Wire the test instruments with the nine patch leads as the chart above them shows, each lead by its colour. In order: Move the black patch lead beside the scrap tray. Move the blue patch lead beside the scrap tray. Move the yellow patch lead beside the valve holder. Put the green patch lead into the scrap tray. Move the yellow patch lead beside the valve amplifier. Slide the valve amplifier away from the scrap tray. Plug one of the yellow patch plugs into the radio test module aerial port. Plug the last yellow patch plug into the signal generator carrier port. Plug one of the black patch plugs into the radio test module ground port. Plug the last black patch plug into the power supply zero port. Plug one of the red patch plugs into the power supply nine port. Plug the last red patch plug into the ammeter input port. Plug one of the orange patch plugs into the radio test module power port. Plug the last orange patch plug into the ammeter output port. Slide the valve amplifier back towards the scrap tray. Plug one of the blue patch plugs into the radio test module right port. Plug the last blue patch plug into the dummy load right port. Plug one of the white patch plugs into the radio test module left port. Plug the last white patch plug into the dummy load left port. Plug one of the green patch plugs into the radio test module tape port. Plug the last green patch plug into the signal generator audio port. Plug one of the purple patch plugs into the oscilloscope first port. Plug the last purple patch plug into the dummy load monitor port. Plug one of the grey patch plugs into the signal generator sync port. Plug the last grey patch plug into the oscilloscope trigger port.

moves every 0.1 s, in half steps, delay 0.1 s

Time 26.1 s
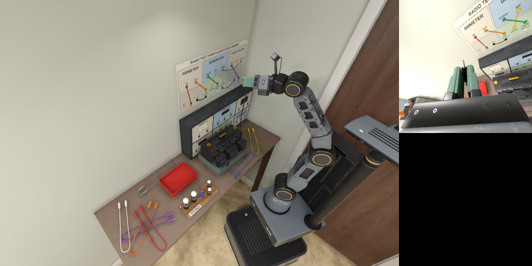C543 R549601439423528557563542565010e633656392

R481492486501494504500
R461484473501488509500
R441476465500484512500
R435472464500482514500
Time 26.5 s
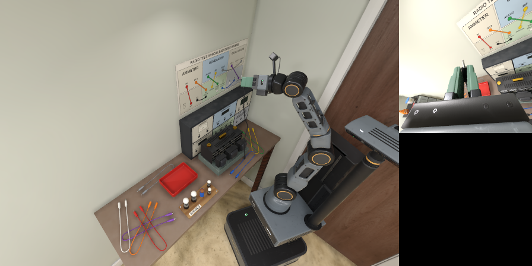C543 R544599435419524553558544569010e630656394

R429472468503484515500
R423478474503486515500
R417492487505488511500
R410506495508490509500
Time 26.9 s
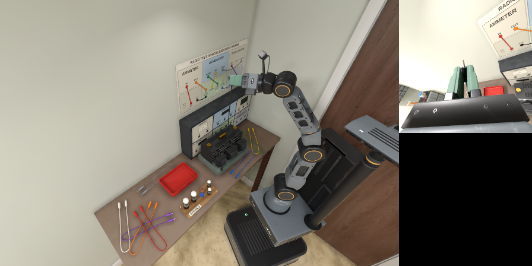C543 R528594429412515544546548575010e619655397

R396512487510488512500
R384512476510484515500
R376510469508482519500
R379510472507484522500
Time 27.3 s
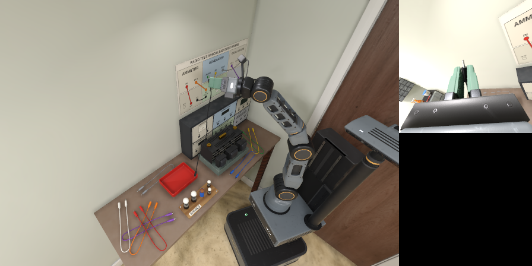C543 R506596426407505536534546582010e607656399

R396518484508488519500
R418524499507492514500
R437532513507496507500
R445536522508498504500
